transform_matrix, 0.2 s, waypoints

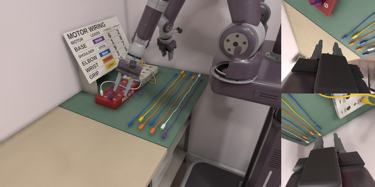R 446 -188 141, 11 -44 -89, 94 -25 24, 37. L 466 245 139, 23 42 -87, -90 -25 -36, 37. Base. Camera 17 814 565, 45 -72 -53, -86 -50 -4
right matrix: 0.324 0.939 0.110 0.446 0.864 -0.247 -0.439 -0.188 -0.385 0.237 -0.892 0.141; gripper: 0.037
left matrix: 0.376 -0.897 0.234 0.466 -0.869 -0.254 0.424 0.245 -0.321 -0.363 -0.875 0.139; gripper: 0.037
base: 0.000 0.000 0.000

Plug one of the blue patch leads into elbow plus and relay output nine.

right matrix: 0.187 0.981 0.055 0.428 0.813 -0.123 -0.570 -0.207 -0.552 0.151 -0.820 0.128
left matrix: 0.240 -0.964 0.118 0.440 -0.817 -0.136 0.560 0.253 -0.524 -0.231 -0.820 0.125; gripper: 0.040
